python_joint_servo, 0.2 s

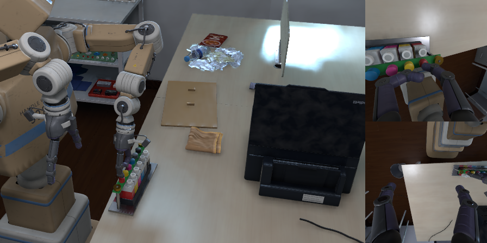R joints 152 36 -112 125 -76 48 85, 280 -250 385, 0 0 -100, 0 100 0, 126, tips 0 -74 146, 0 74 147. L joints 98 13 -114 113 -46 -5 -83, 309 27 123, 0 -35 -94, 1 -94 35, 0, tips 0 -2 143, 0 -12 109. Torso joints 502. Base. Camera 777 -1050 1094, -20 81 -55, 97 25 2
right.servo_j([2.655, 0.632, -1.957, 2.182, -1.322, 0.846, 1.489])
right.gripper.move(0.126)
right.move_thumb(0.000, -0.074, 0.146)
right.move_index(0.000, 0.074, 0.147)
left.servo_j([1.715, 0.220, -1.988, 1.966, -0.809, -0.085, -1.444])
left.gripper.move(0.000)
left.move_thumb(0.000, -0.002, 0.143)
left.move_index(0.000, -0.012, 0.109)
torso.move(0.502)
base.move(0.000, 0.000, 0.000)

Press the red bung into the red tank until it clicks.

right.servo_j([2.660, 0.634, -1.955, 2.185, -1.324, 0.850, 1.490])
left.servo_j([1.730, 0.223, -1.978, 1.980, -0.825, -0.077, -1.425])
left.move_thumb(0.000, 0.001, 0.148)
